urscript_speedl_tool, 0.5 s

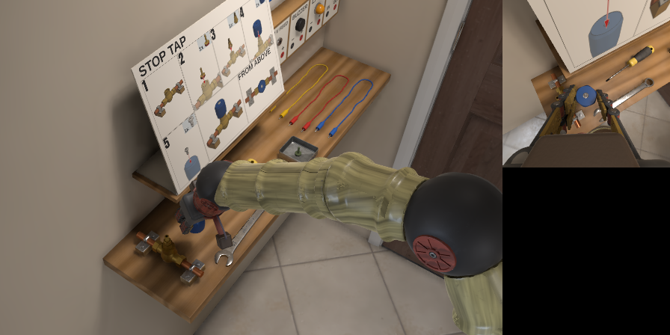R -93 917 687, -22 88 42, 88 0 48, 41. Camera 1040, 2 74 67, 100 -3 0

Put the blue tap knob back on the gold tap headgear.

speedl(in_tool([0.016, -0.114, -0.023, 0.30, 0.02, -0.57]), a=5)
rq_move(198)
